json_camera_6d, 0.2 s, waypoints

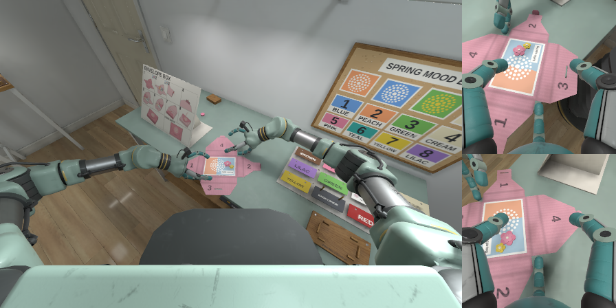R 11 -40 741, -78 27 56, 44 -39 81, 104, tips 0 -60 147, 52 30 147, -52 30 147. L -115 70 656, 78 26 57, 45 39 -80, 105, tips 0 60 147, 52 -30 146, -53 -30 147. Base. Head 0 52. Camera 621, 0 -61 -79
{"right": {"position": [0.011, -0.040, 0.741], "rotation": [-0.437, -0.879, -0.188, 0.443, -0.393, 0.806], "gripper": 0.104, "thumb": [0.000, -0.060, 0.147], "index": [0.052, 0.030, 0.147], "middle": [-0.052, 0.030, 0.147]}, "left": {"position": [-0.115, 0.070, 0.656], "rotation": [0.425, -0.885, -0.189, 0.452, 0.388, -0.803], "gripper": 0.105, "thumb": [0.000, 0.060, 0.147], "index": [0.052, -0.030, 0.146], "middle": [-0.053, -0.030, 0.147]}, "base": [0.000, 0.000, 0.000], "head": [0.000, 0.907]}

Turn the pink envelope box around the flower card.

{"right": {"position": [0.007, -0.035, 0.739], "rotation": [-0.438, -0.879, -0.188, 0.444, -0.393, 0.805], "gripper": 0.105, "thumb": [0.000, -0.060, 0.147], "index": [0.052, 0.030, 0.147], "middle": [-0.052, 0.030, 0.147]}, "left": {"position": [-0.112, 0.069, 0.658], "rotation": [0.424, -0.886, -0.188, 0.453, 0.387, -0.803], "gripper": 0.105, "thumb": [0.000, 0.060, 0.147], "index": [0.053, -0.031, 0.146], "middle": [-0.053, -0.031, 0.147]}, "base": [0.000, 0.000, 0.000], "head": [-0.002, 0.906]}
